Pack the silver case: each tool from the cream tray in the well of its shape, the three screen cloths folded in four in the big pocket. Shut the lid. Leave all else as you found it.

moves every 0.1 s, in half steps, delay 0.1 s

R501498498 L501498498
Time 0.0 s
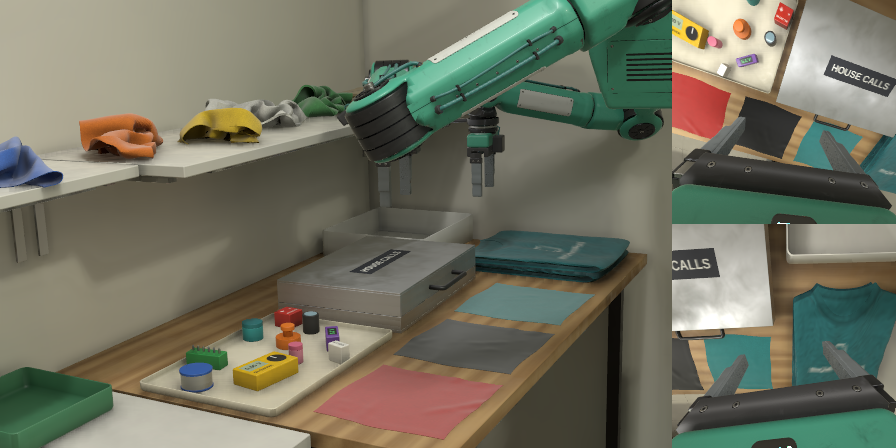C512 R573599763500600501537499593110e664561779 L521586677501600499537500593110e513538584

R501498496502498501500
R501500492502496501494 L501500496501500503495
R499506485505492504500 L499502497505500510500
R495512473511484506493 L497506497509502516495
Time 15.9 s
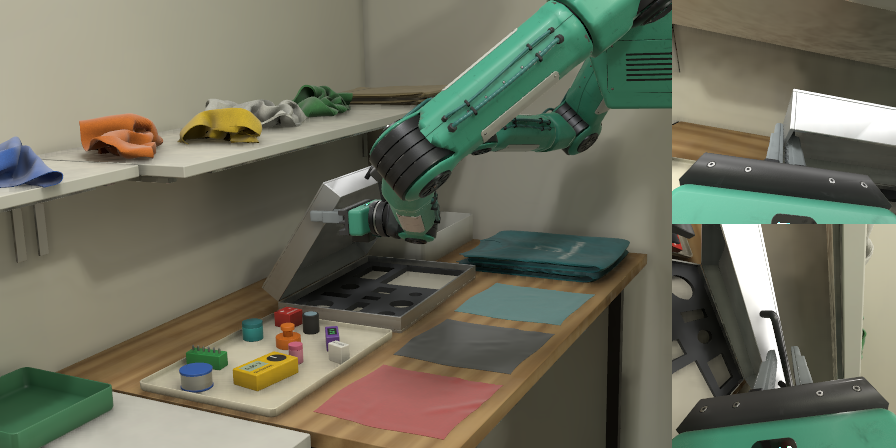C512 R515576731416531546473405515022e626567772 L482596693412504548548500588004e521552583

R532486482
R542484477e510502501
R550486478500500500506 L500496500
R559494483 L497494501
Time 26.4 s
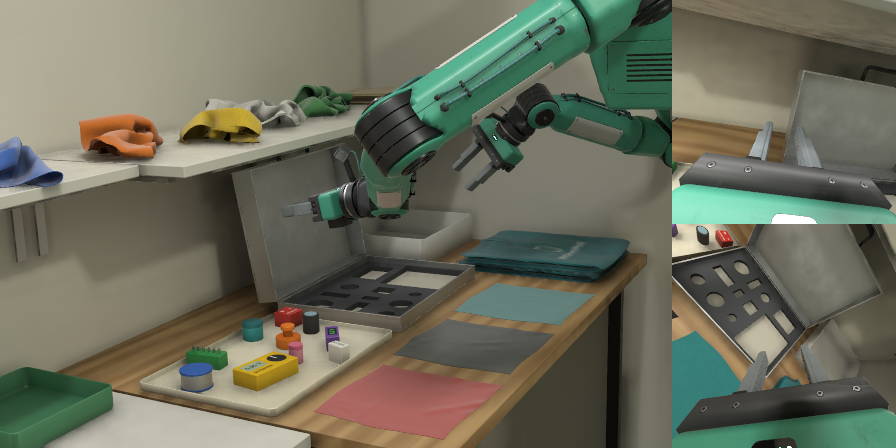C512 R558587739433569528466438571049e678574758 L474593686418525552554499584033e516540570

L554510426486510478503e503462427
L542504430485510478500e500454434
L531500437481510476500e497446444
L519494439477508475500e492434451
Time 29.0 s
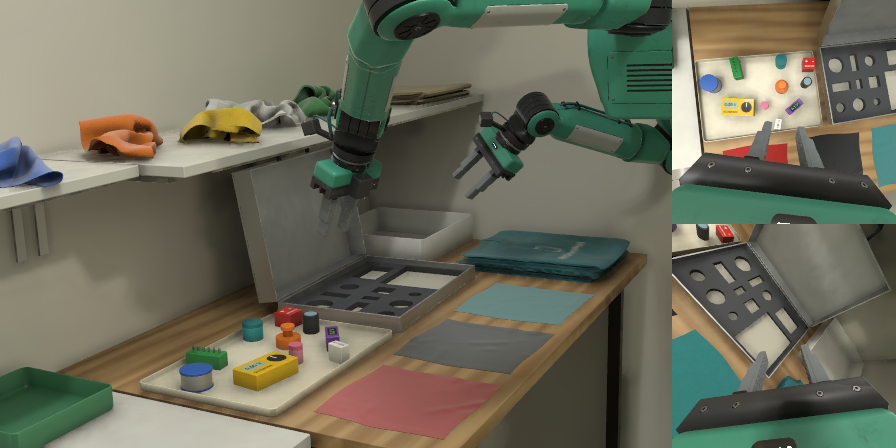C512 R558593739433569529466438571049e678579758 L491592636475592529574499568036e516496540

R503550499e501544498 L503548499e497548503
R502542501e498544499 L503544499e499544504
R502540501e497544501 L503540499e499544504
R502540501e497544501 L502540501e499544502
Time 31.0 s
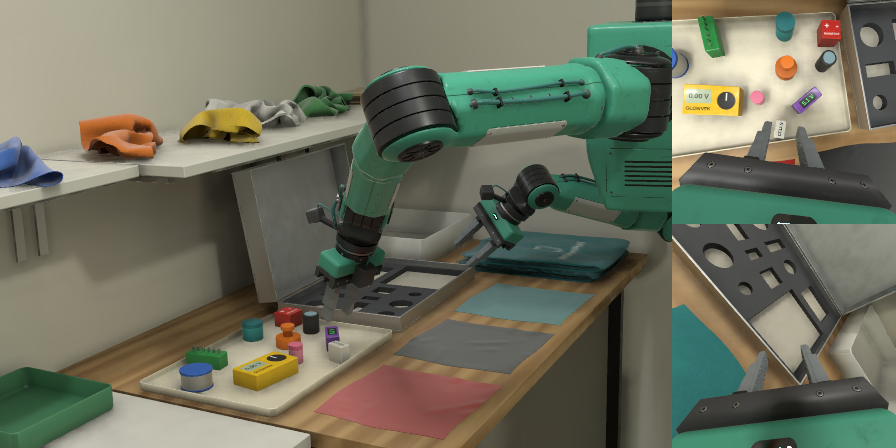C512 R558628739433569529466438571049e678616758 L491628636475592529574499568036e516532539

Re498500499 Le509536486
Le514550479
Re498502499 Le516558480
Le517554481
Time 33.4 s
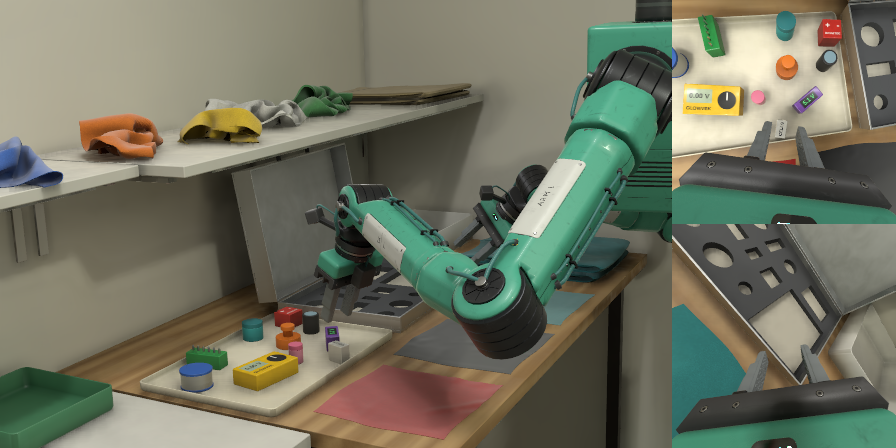C512 R558629739433569529466438571049e678616758 L491628636475592529574498567036e544595538

hold
hold
L502504501
L503512499497500501497
L503528499
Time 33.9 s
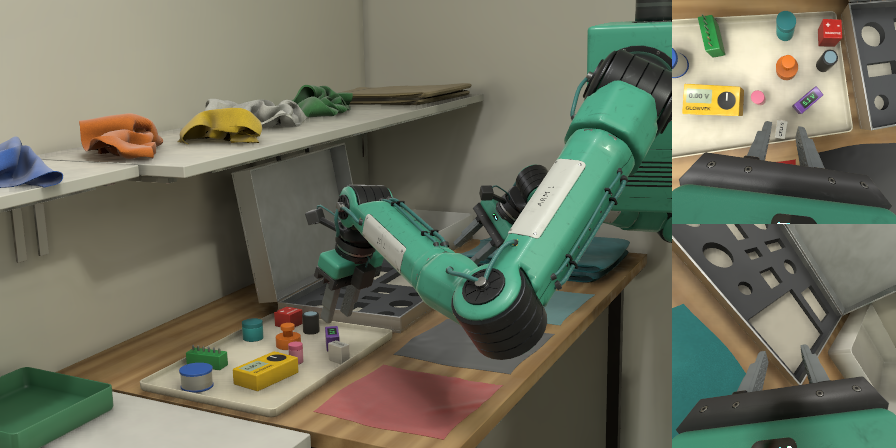C512 R558629739433569529466438571049e678616758 L491629636475592529574499567036e544596538

L500544500498500499500
L500550500498500499500
L500546500
L501538498
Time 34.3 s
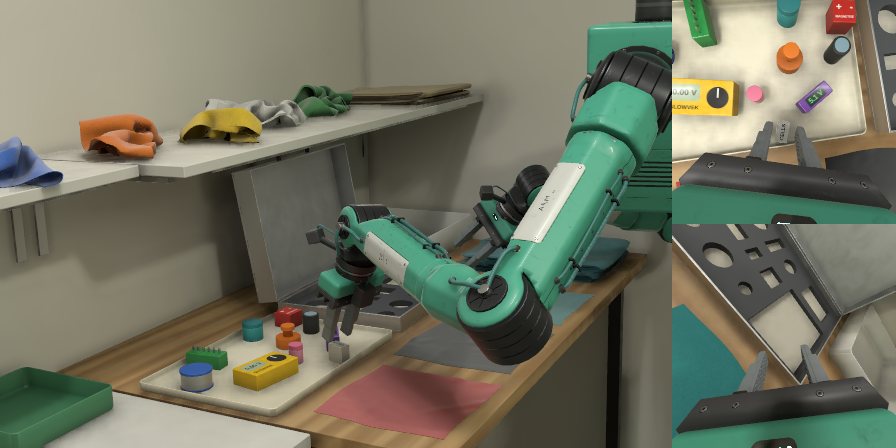C512 R558629739433569529466438571049e678616758 L491638636476593527574500567033e546598539

L503530499
L503518499499500502500
L502508501
hold
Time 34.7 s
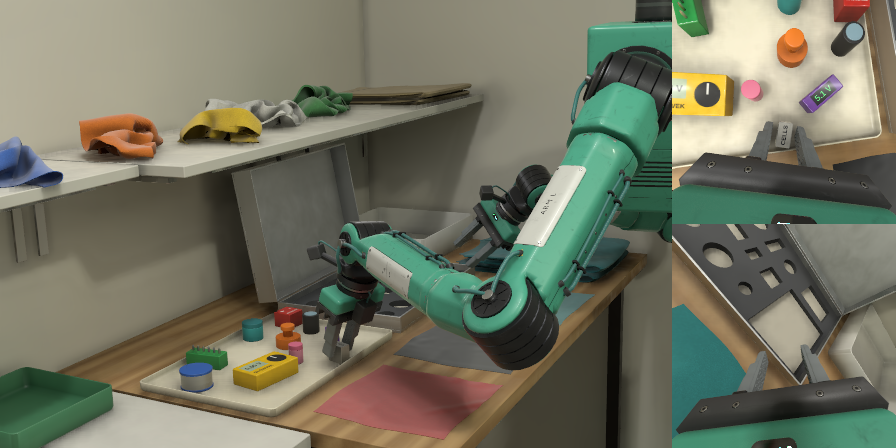C512 R558629739433569529466438571049e678616758 L491644636475593527574501567033e548600539

hold
hold
L503498499500500500495
hold
L503498499500500500495
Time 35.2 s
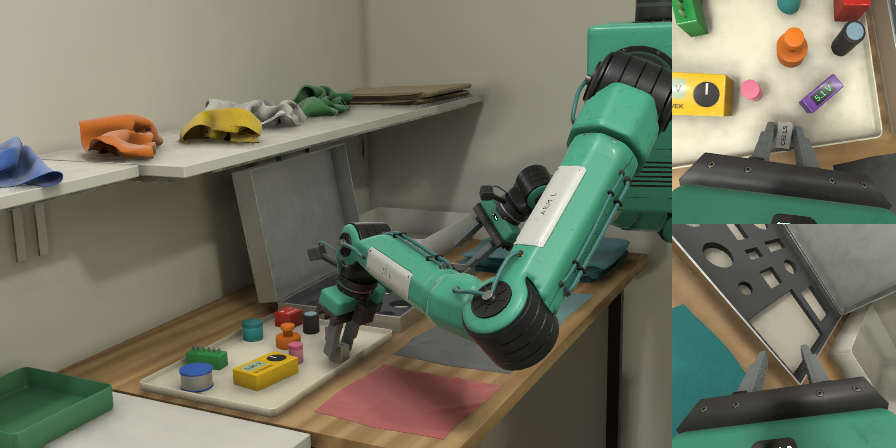C512 R558629739433569529466438571049e678616758 L491644636475593527574501567028e548600539

hold
L500498500500500500495
hold
L502498501500500500495
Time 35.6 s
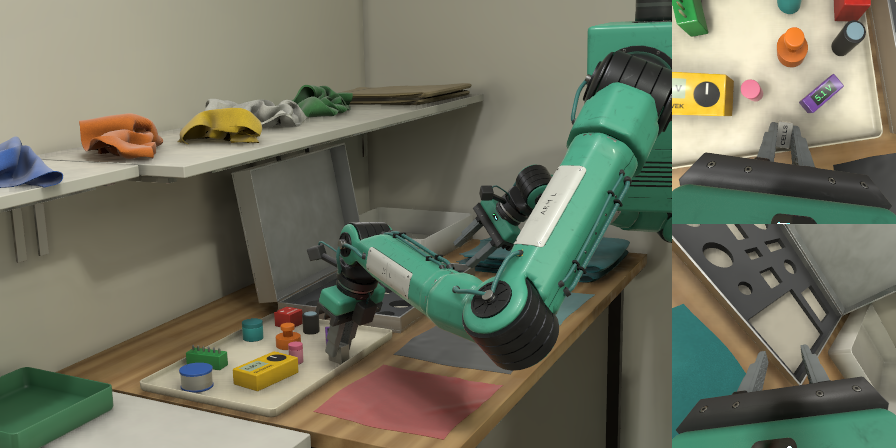C512 R558629739433569529466438571049e678616758 L491644636475593527574500567019e547600539

hold
L503498499500500500495
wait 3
R502498501 L502494501
R503498503500504500500 L502488501
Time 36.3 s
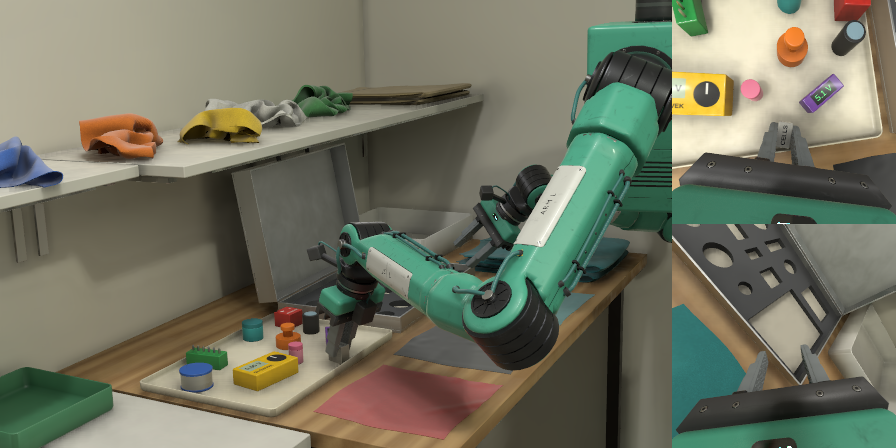C512 R558629739433569529466438571049e678616758 L491644636475593527574500567019e547600539

R507496511501510503500 L502474501
R510494519501514503500 L501460503
R514494526503520503500 L504454512500498500500
R515492531503524503500 L509456529500496500500
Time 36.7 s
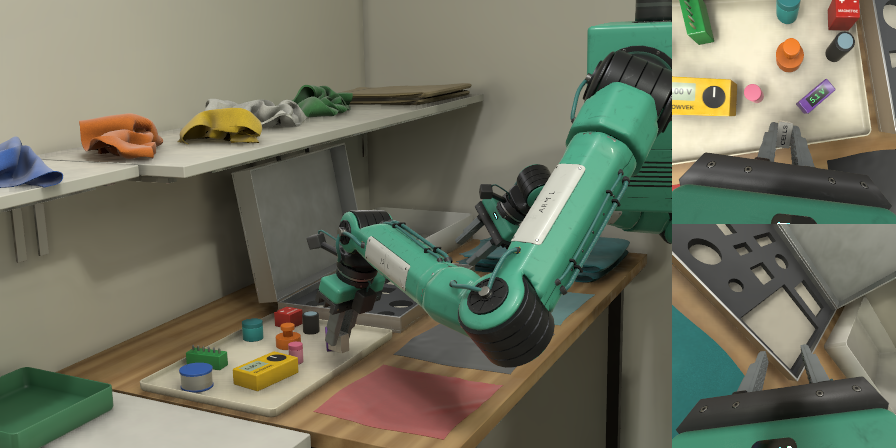C512 R559628742435568534473437573049e678617756 L491638637475593527574500568019e546599539

R516492533502526505500 L513466553500494500500
R518492534502526505500 L516478574500492500500
R520492535503526503500 L522488588500490500500
R520492535503526503500 L524494595499488502500
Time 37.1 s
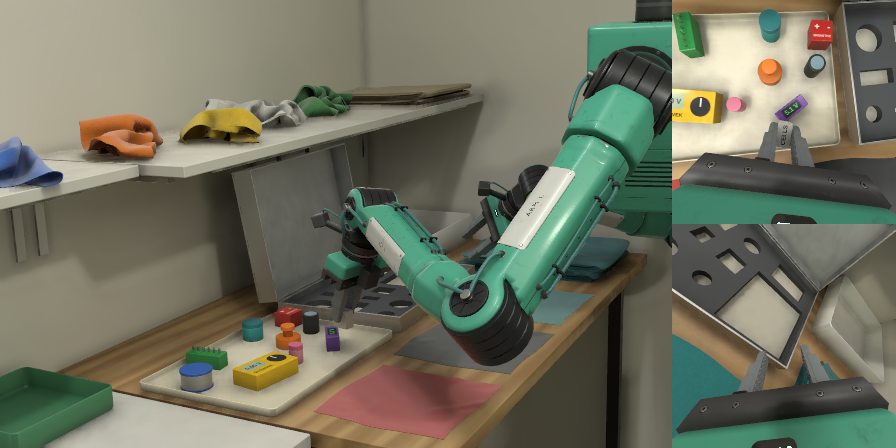C512 R563626750442565549491435576049e680619750 L494632652474593525569500572019e540604554

R523492531505528504500 L523496597499486502500
R526490528505528504500 L524496595500486500500
R529490527505526504500 L524498595500486500500
R530492528505526504500 L524498595502486501500
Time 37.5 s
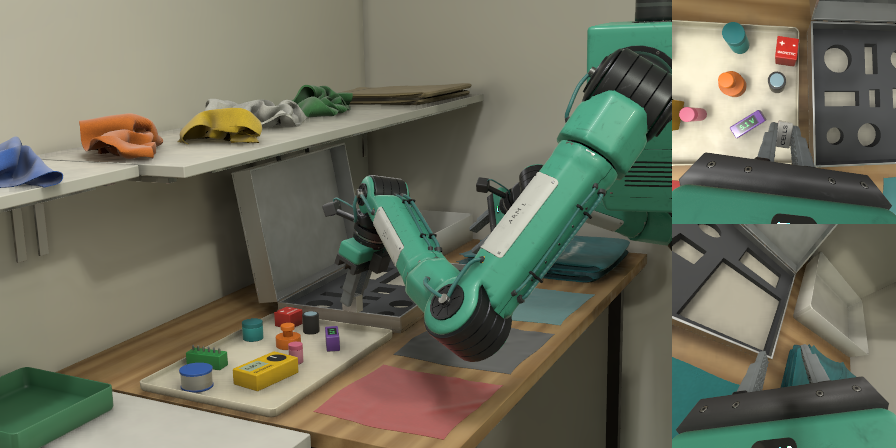C512 R567625756450562560506433574049e680621745 L498632670471593522563501578019e538608571

R530492528504528501500 L525498598502486501500
R529490525504526501500 L523498597500486500500
R524492521503522503500 L524500595500486500500
R520494516504516501500 L522500593502488501500e505494595
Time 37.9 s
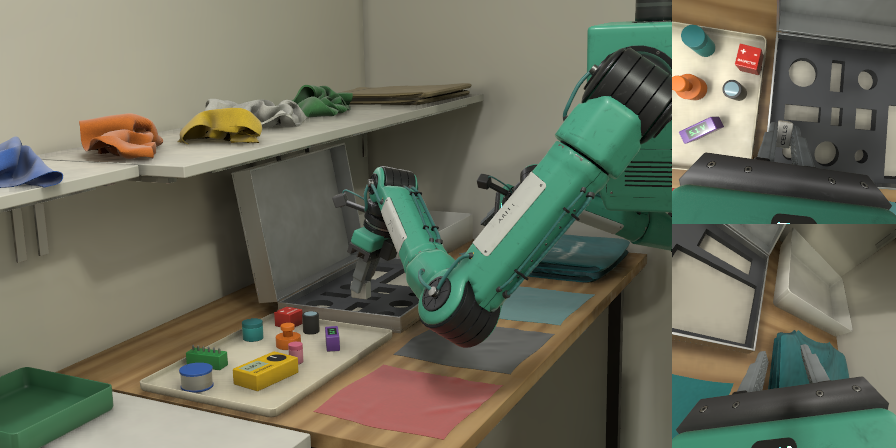C512 R573623762461560570521432570049e681623740 L503632691469593519554501584019e538611593

R514494509504510501500 L523504585502490501500e507490583
R508496503502506501500 L518508574
L516514563500498500500
L514518550
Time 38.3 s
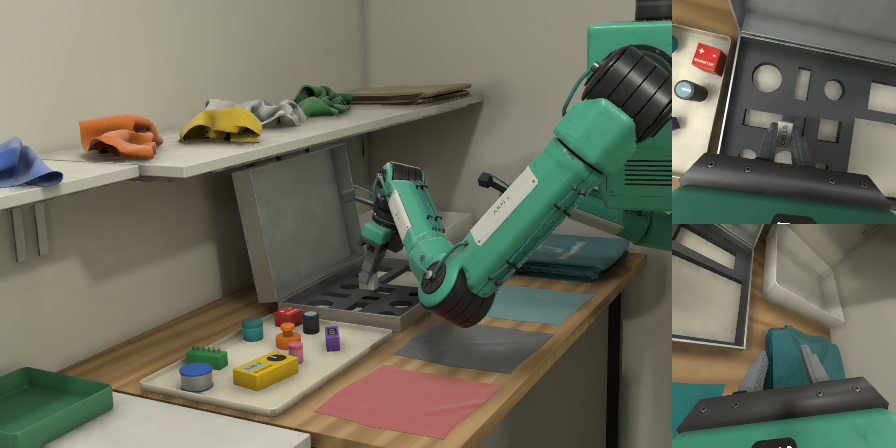C512 R576623764465558574526431567049e681623738 L507634709468593517549501587019e540610611

R501498498 L509520533
L505518517
L502514505502500501500
L501508498
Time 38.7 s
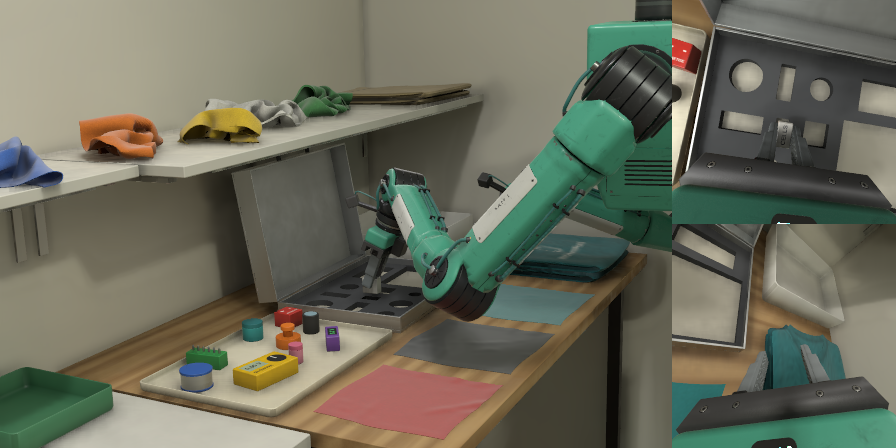C512 R576623764466558574526431567049e681623738 L509638716468593517548501587019e542610618

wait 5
R501498496
L501498496
hold
hold
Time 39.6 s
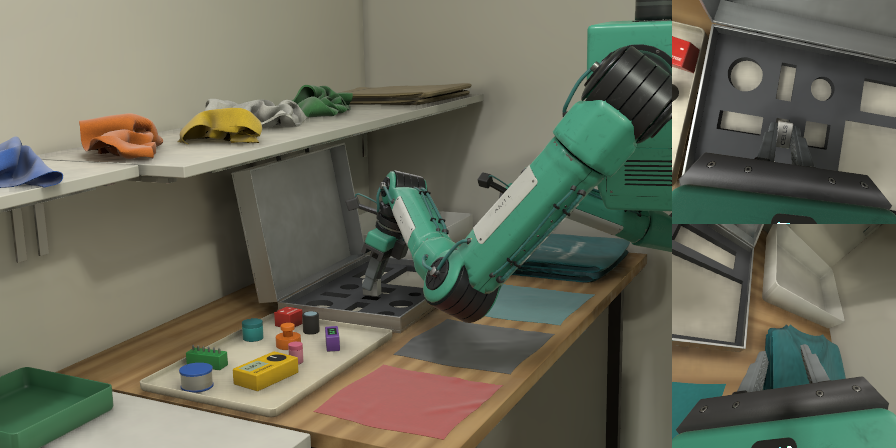C512 R576623764466558574526431567049e681623738 L509639716467593517548501588019e542610618

hold
L499500497
L498502495499500502500
L498504495
hold
L501500498
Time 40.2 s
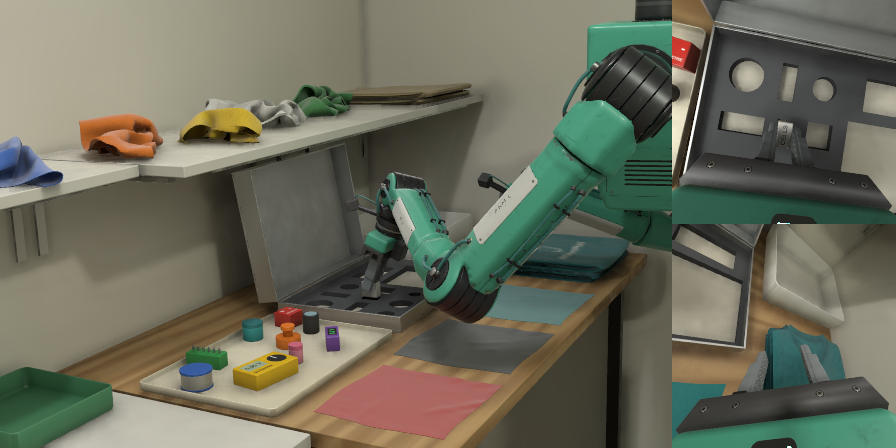C512 R576623764466558574526431567049e681623738 L508640715467593517548502588019e542610617

hold
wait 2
L501500498
L501506498501500498500
L501508498
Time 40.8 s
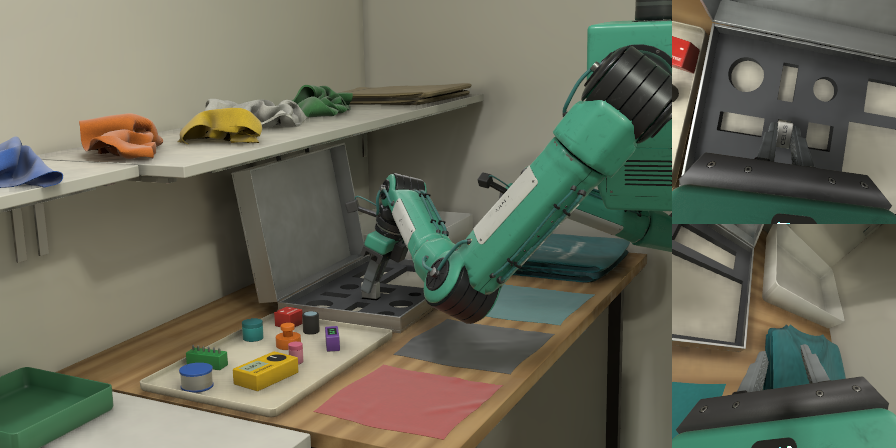C512 R576623764466558574526431567049e681623738 L508640715467593517548501588019e542610617

L501508498
L501508498
L501508498
L501506496
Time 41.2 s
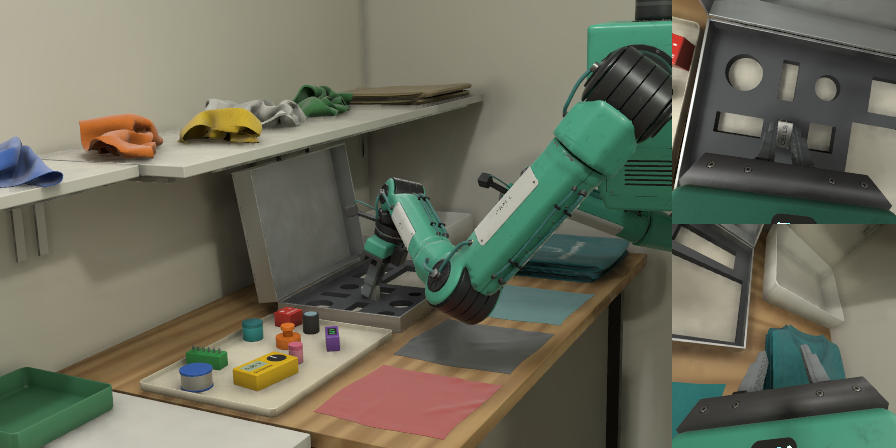C512 R576623764466558574526431567049e681623738 L508643716468593517548501588019e543611617

L501504496
L501504498
hold
L501502498
R501498498
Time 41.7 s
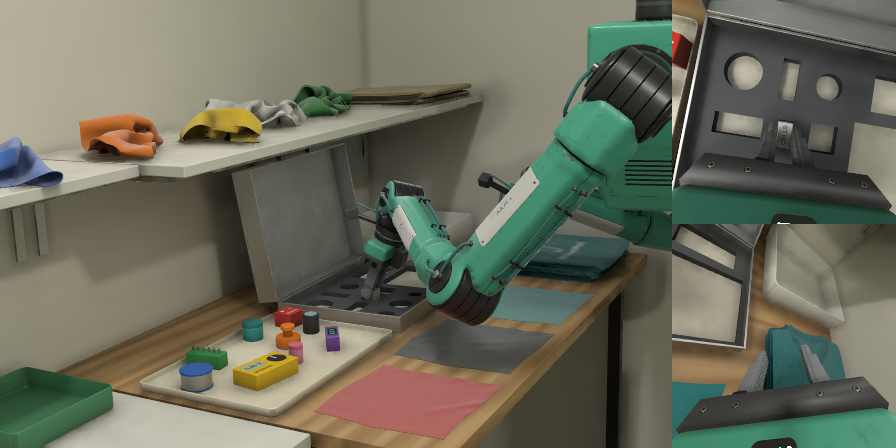C512 R576623764466558574526431567049e681623738 L508644715468593517548501588019e543611617

hold
L501498498
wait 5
L501498498500500500510
L503498499500500500509
hold
hold
